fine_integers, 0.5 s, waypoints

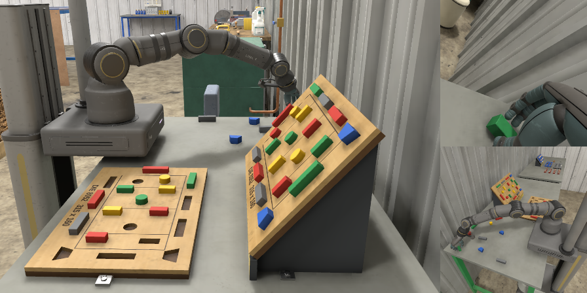R 619 345 26, 11 -8 -99, 55 84 -1, 24, tips 13 20 104, 18 57 105, 4 57 105. Base. Camera 424 -1124 433, -5 94 -34, 100 5 -1
61946,34523,2600,8631,28882,-681,2380,1305,2048,10440,1769,5689,10519,374,5688,10504,0,0,0

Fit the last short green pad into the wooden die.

61955,34483,2383,8845,28761,-691,835,1315,2788,10445,1768,4814,10526,375,4762,10513,-24,-6,0
